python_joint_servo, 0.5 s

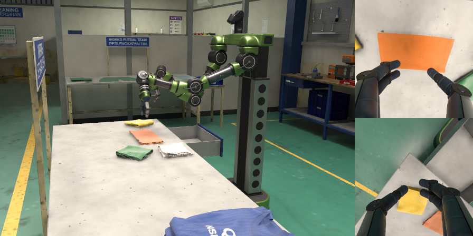R joints 0 25 112 -28 -104 -150, 587 -267 965, 1 1 -100, -71 71 0, 22, tips 0 -20 146, 12 19 147, -12 19 146. L joints -13 59 47 -42 -111 -89, 743 141 954, 0 0 -100, -3 100 0, 55, tips 0 37 145, 12 -36 147, -12 -36 146. Torso joints 546. Base. Camera 1231 2202 1441, -31 -92 -23, -95 32 1
right.servo_j([-0.007, 0.438, 1.954, -0.486, -1.821, -2.611])
right.gripper.move(0.022)
right.move_thumb(0.000, -0.020, 0.146)
right.move_index(0.012, 0.019, 0.147)
right.move_middle(-0.012, 0.019, 0.146)
left.servo_j([-0.223, 1.023, 0.813, -0.732, -1.930, -1.554])
left.gripper.move(0.055)
left.move_thumb(0.000, 0.037, 0.145)
left.move_index(0.012, -0.036, 0.147)
left.move_middle(-0.012, -0.036, 0.146)
torso.move(0.546)
base.move(0.000, 0.000, 0.000)

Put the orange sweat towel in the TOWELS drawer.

right.servo_j([-0.007, 0.430, 1.951, -0.485, -1.812, -2.606])
right.gripper.move(0.023)
right.move_thumb(0.000, -0.021, 0.146)
right.move_middle(-0.012, 0.020, 0.146)
left.servo_j([-0.222, 1.021, 0.806, -0.730, -1.923, -1.548])
left.gripper.move(0.056)
left.move_middle(-0.012, -0.035, 0.146)
torso.move(0.498)
